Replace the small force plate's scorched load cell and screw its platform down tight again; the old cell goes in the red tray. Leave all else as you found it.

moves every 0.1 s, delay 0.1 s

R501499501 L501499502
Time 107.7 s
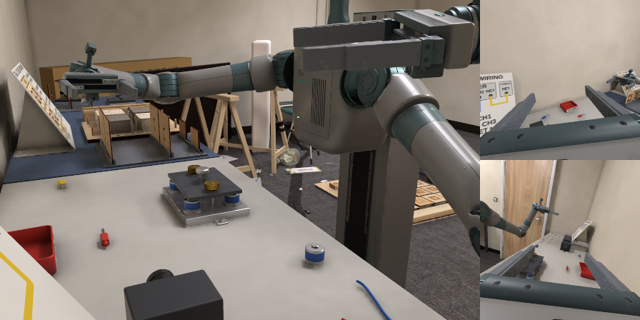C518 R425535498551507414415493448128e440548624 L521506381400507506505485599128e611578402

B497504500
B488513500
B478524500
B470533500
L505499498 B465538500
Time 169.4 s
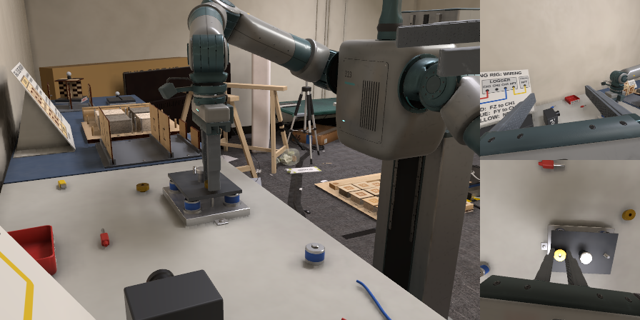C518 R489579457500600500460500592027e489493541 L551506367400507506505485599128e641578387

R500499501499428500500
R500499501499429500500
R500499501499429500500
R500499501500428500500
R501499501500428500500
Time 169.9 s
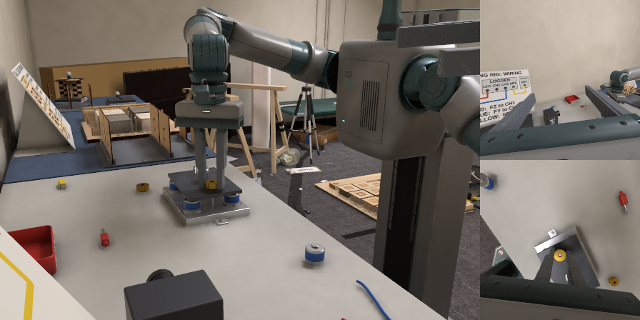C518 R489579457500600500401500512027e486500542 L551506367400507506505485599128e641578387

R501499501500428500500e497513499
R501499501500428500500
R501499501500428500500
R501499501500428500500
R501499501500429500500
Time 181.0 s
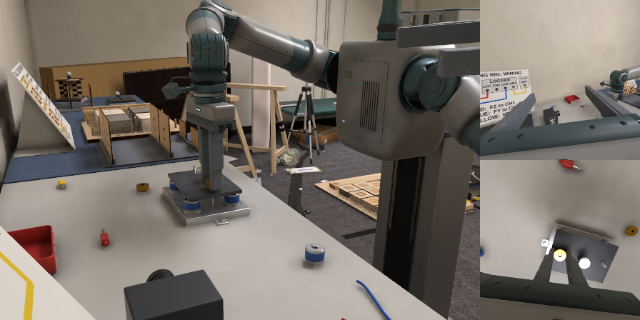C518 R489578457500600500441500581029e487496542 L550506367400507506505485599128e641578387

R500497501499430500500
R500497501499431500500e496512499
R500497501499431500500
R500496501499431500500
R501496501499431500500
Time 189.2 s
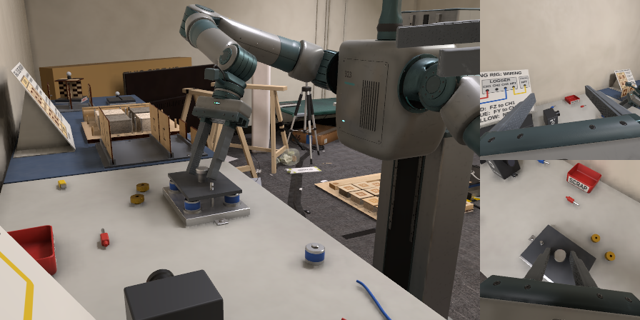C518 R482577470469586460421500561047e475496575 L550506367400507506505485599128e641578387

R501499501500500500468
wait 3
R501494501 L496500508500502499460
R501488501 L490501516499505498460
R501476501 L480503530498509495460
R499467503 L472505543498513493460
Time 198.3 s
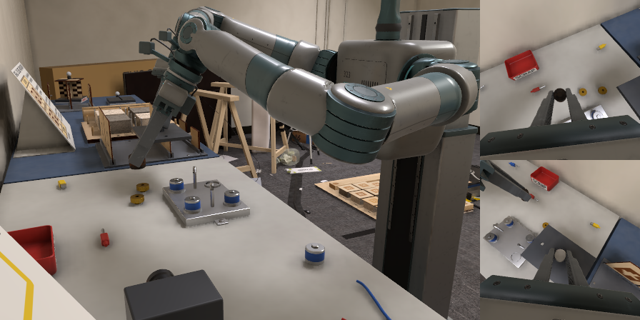C518 R452558512470587460421500561029e479494623 L449563450448585494488500599031e546533403

L453498446499493502500
L453498446499493502500
L453499446499493502500
L453501447499492502500
L456509449499492502500
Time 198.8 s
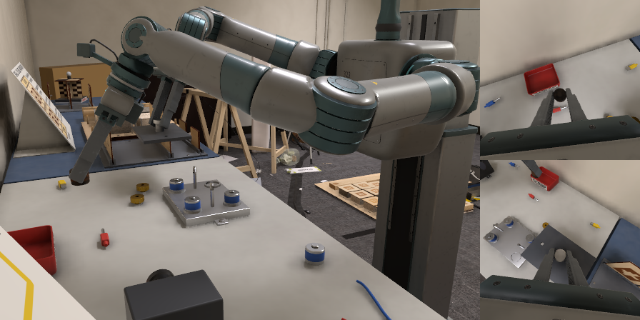C518 R452558512470587460421500561029e479494623 L428563428449585489478500598031e540531408

L459518453499492502500
L465529459499493501500
L472534467498494501500
L481531477498496501500
L490524487
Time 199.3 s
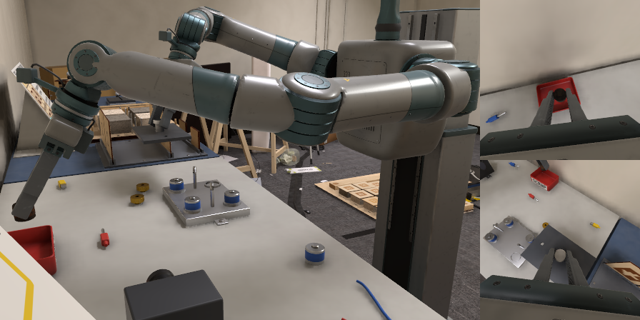C518 R452558512470587460421500561029e479494623 L412573410450585484468500595031e531530420

L496513494
hold
hold
hold
L502499501
hold
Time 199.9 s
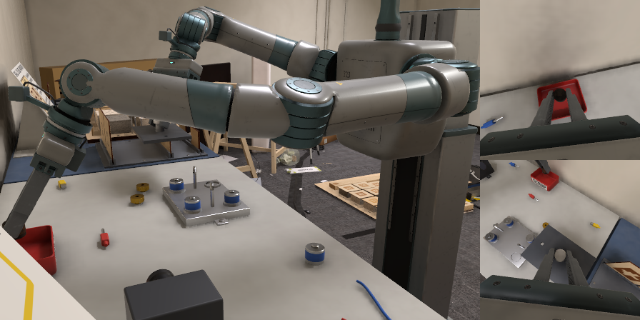C518 R452558512470587460421500561029e479494623 L410578407450584482467501594031e528533423

hold
hold
hold
L503498501
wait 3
L502503500
L503508500
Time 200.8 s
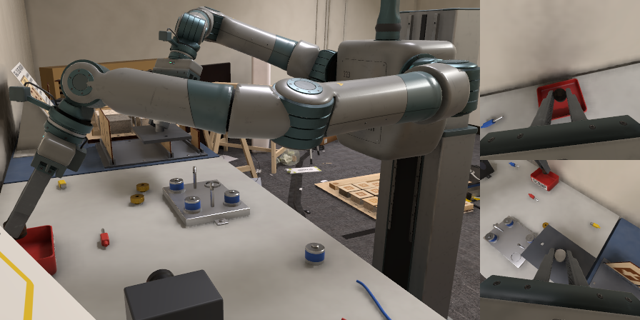C518 R452558512470587460421500561029e479494623 L410578408450585482467501594031e529533423

L503517499
L504522498
L504524498
L503520498
L503514499
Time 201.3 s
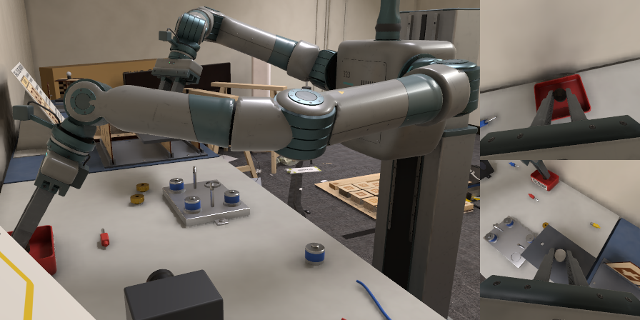C518 R452558512470587460421500561029e479494623 L410586407450585482467501594031e530537422

L503508500500500501517
L502503501
hold
hold
hold
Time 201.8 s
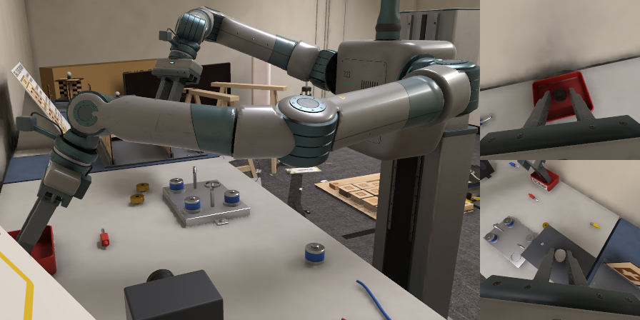C518 R452558512470587460421500561029e479494623 L411589407449584482467500594048e530540421

hold
L502493500
L502487500
L502476500
L504467501500500500508
L512459501500501499500
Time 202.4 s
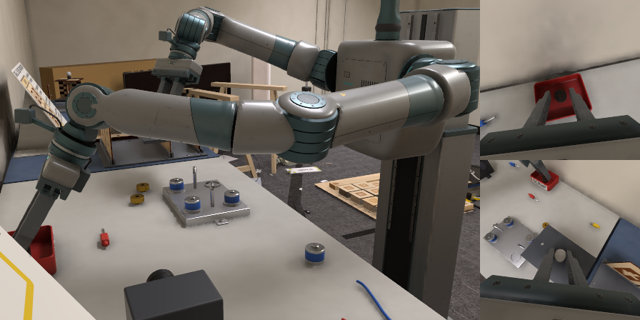C518 R452558512470587460421500561029e479494623 L410585407449584482467500594048e530538421

L521456501500502499500
L534456500500504499500
L545461501501505498500
L555470501501506498500
L561480502501507497500
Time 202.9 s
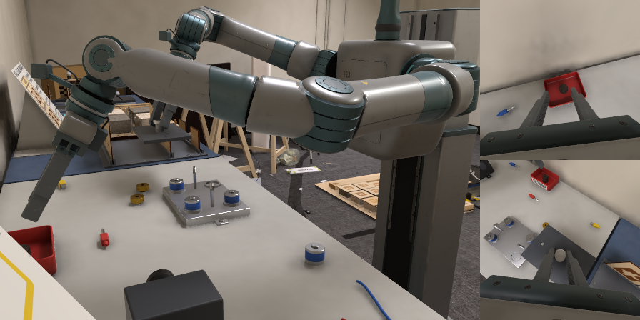C518 R452558512470587460421500561029e479494623 L422568407449585484471501596056e537531412

L566490502501507497500
L569496502501507497500
L570499502501507497500
L571500502501507497500
L570501502501507497500
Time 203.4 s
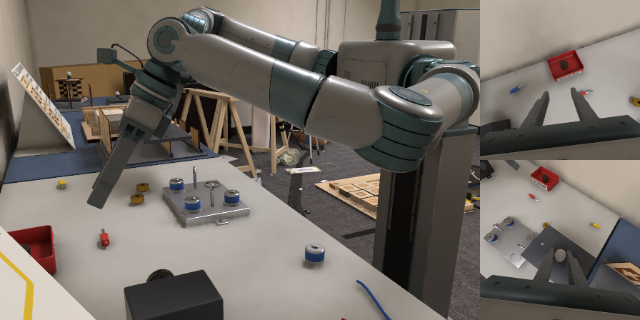C518 R452558512470587460421500561029e479494623 L449564407450586489481501598056e558533393

L571501502501507498500
L570500502501507498500
L570500503501507497500e558500477
L570500503501507497500
L570500503501508497500
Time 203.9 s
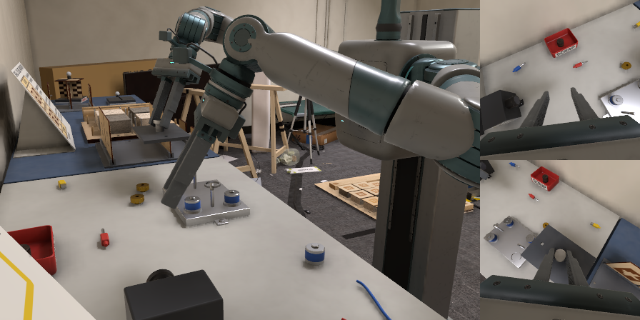C518 R452558512470587460421500561029e479495623 L478564407451587494490501600056e582535380

L570500503501508498500
L570501503501507498500
L570501503501507498500
L569503503501507498500
L566510503501507498500
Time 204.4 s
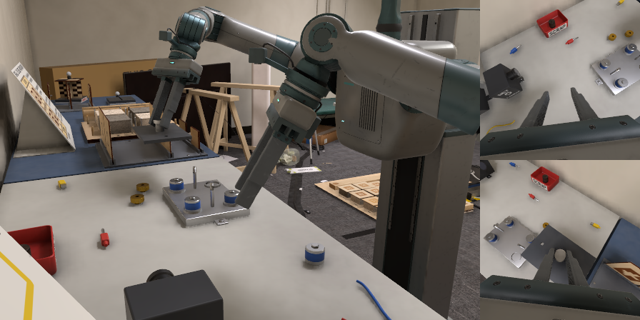C518 R452558512470587460421500561029e479495623 L506565408452588499500501600056e608534374

L562519503500507498500
L555528503501507498500
L547532502501506498500
L534529502501505499500
L522523502
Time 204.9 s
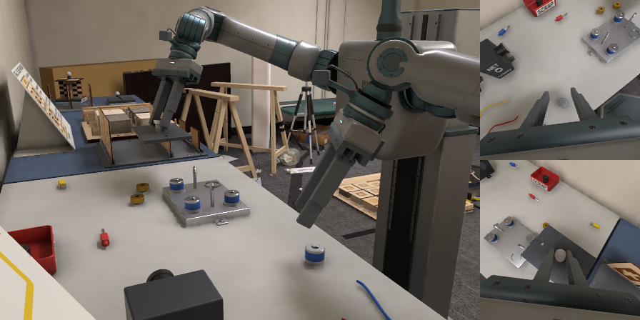C518 R452558512470587460421500561029e479495623 L530574408454589504510500600056e636533375

L512515502500502499500
L506509502
L502504501
L501502501
hold
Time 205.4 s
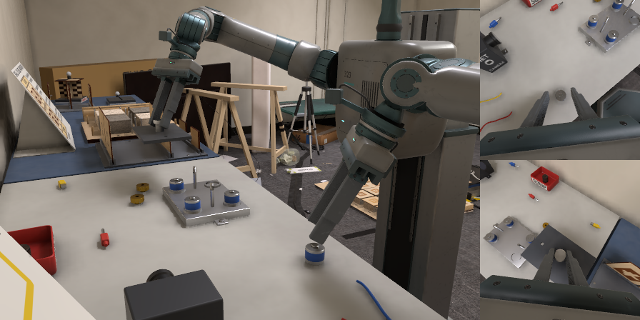C518 R452558511470587460421500561029e479495623 L534580408455589505512500599056e643532376

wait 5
L500499501
hold
hold
L500498502
hold
hold
L500502501
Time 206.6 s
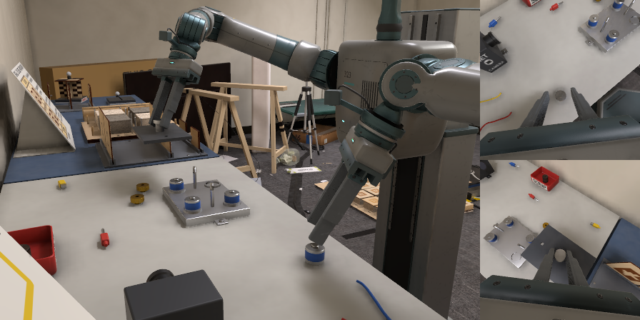C518 R452558512470587460421500561029e479495623 L534580408455589505512500599056e643532376

L500506501
L500513501
L500517501
L500519501
L501519501
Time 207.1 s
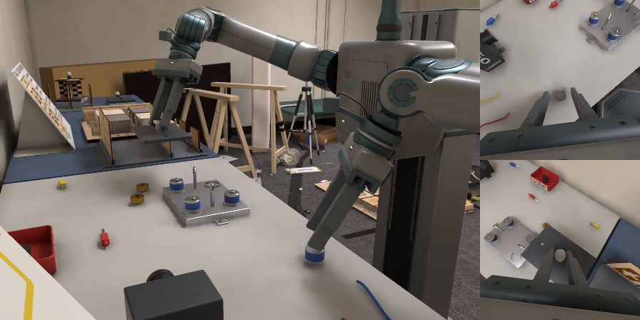C518 R452558512470587460421500561029e479495623 L533584408455589505512500599056e643533376

L501514501
L501510501
hold
hold
hold
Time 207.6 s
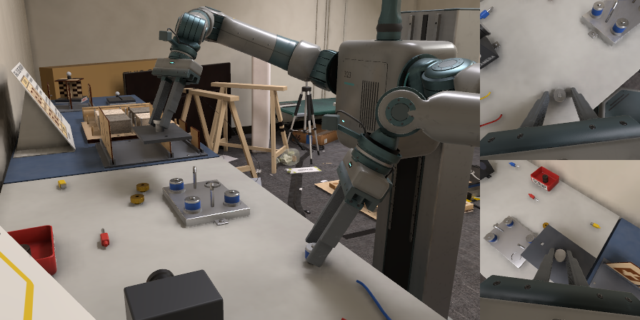C518 R452558511470587460421500561029e479495623 L533590408455589505512500599056e644534376

L501499502500500500460
L501499502500500500460
L501499501500500500465
hold
hold
hold
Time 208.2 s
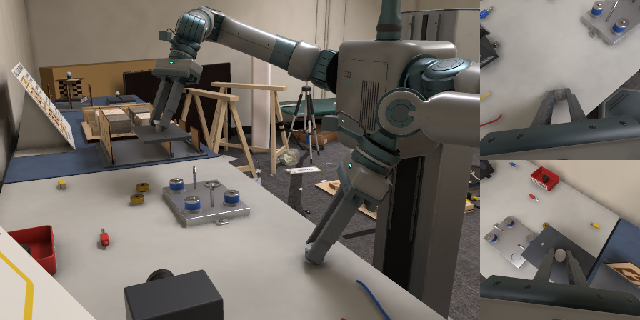C518 R452558512470587460421500561029e479495623 L533590408455589505512500599031e644534376

L500494501
L500487501
L500476502
L499466504
L495459511
Re500500499 L490455519e471497494
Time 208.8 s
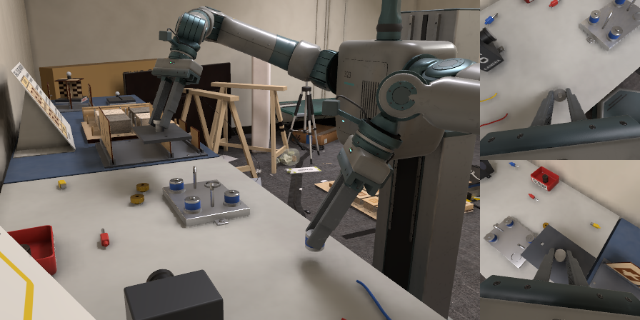C518 R452558511470587460421500561029e479495623 L533583409455589505512500599031e643533376

L484455528500499500500
L479456536
L475464544
R501498502 L472473549
L470483554500499501500
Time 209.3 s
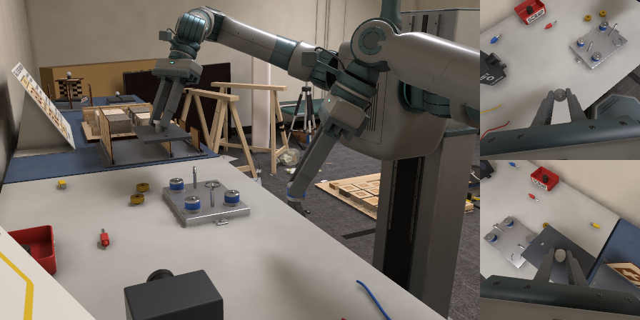C518 R452558511470587460421500561029e479494623 L525566422455589505511500599031e625532374

L468491557500499501500
L467496559e418497512
L466498560500499500500e417495518
L466498559
L466498559
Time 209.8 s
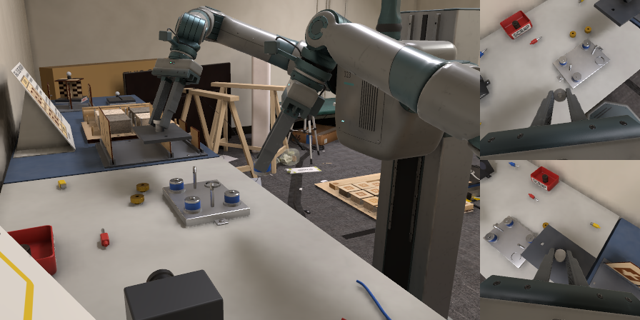C518 R452558512470587460421500561029e479494623 L511563446455589504509500600031e592531377

L467499559500499501500
L467498559
L466499559e433494540
L467499559
L468503557500499501500
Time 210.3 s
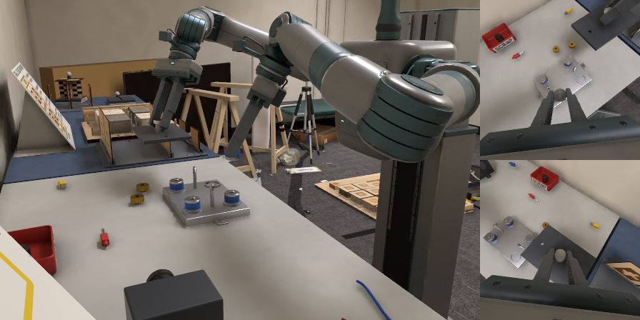C518 R452558512470587460421500561029e479494623 L497563470455589503508501600031e560529392

L471509553
L476520542
L483530530
L491537517
L497538508
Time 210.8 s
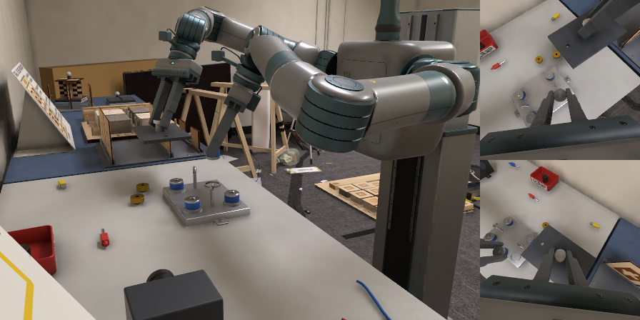C518 R452558512470587460421500561029e479494623 L486570489455589502507501600031e540530408

L500534502501500500500
L502527500
L502517500
L502510500
L501504500
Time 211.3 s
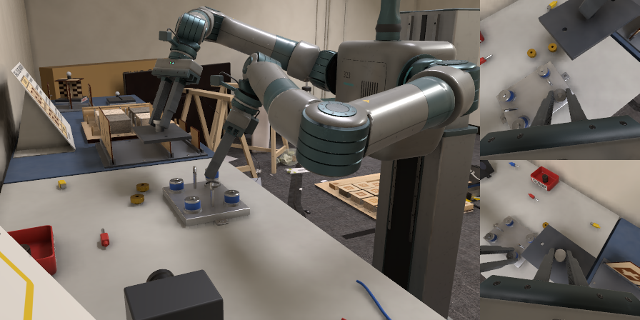C518 R452558512470587460421500561029e479494623 L485583490455589503507500600031e540540409

hold
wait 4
L502499500
L502499499
hold
hold
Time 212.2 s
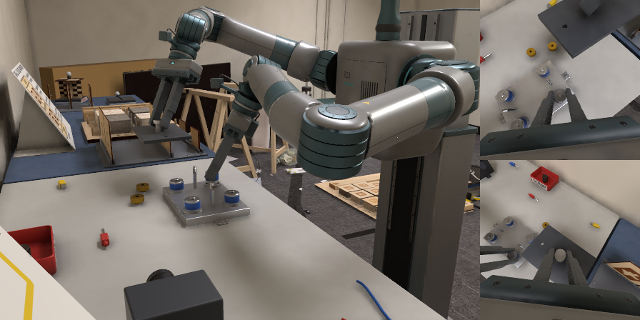C518 R452558512470587460421500561029e479494623 L485584490455589503507500600031e540541409

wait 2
L502500500
L502501500
L502503500
L501504500
L501505500
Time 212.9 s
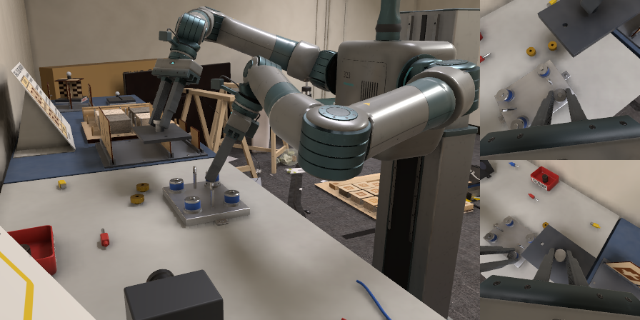C518 R452558512470587460421500561029e479494623 L486585490455589503507500600031e540542409

L501504500
L501502500
hold
hold
L501501500500500500515
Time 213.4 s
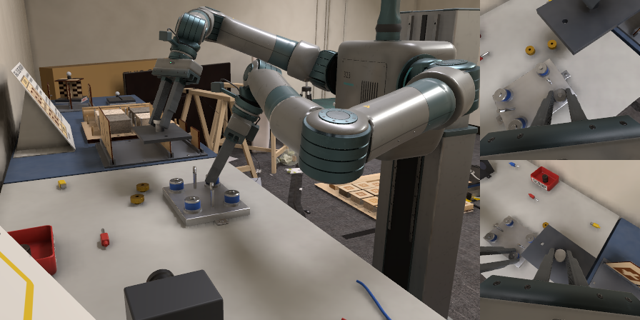C518 R452558512470587460421500561029e479494623 L486586490455589503507500600031e541543409

hold
hold
hold
L502496500
L502491500e499492501
L501481500e498485501
